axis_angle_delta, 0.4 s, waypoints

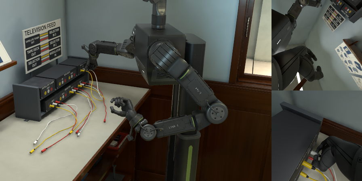R 318 -782 140, 53 12 -84, -44 -81 -39, 0, tips 14 29 90, 16 46 92, 6 37 53, -8 36 47, -19 35 43. L 285 155 292, 91 3 41, 17 89 -43, 11, tips 14 -23 91, 14 -56 92, 6 -37 63, -8 -34 56, -18 -33 50. Base. Camera 481 1547 892, -20 -91 -36, -98 20 3

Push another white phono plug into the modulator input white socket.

right position: 0.1 0.0 0.0; rotation: -0.87 0.49 -0.01 0.1; gripper: 0.3; thumb: 0.0 -0.2 0.0; index: 0.0 0.3 0.0; middle: 0.0 0.0 0.0; ring: 0.0 0.0 0.0; little: 0.0 0.0 0.0
left position: 0.1 0.0 0.0; rotation: -0.98 -0.20 -0.02 0.1; thumb: 0.0 0.1 0.0; index: 0.0 0.0 0.0; middle: 0.0 0.0 0.0; ring: 0.0 0.0 -0.1; little: 0.1 0.0 -0.1
base: 0.0 0.0 0.0
